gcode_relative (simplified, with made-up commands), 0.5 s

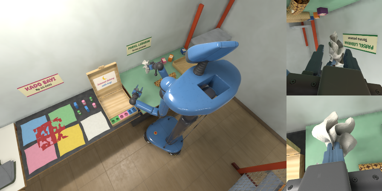R 553 45 1208, 77 0 -64, -1 -100 0, 3. L 437 230 1074, 62 -76 -21, 78 56 27, 46. Base. Camera -315 749 2323, 43 -33 -84, -54 -84 5

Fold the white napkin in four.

T1 G91 G1 X-5.8 Y-4.6 Z40.0 A0.1 B-6.4 C0.1 S0.0
T2 G91 G1 X1.4 Y-12.6 Z6.2 A-15.1 B5.2 C1.5 S49.2
